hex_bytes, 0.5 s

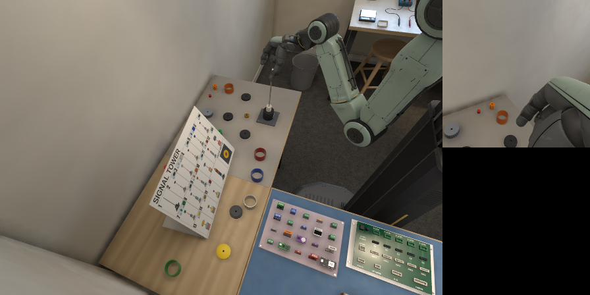R 123 630 799, -41 91 -10, -26 -1 97, 52, tips 20 7 149, 20 105 150, 8 53 89, -13 48 80. Base. Camera 960, -8 82 57, 100 9 0

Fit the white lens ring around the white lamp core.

B6A5648E074C8069748BB800800800800800800800800800800800800800800800
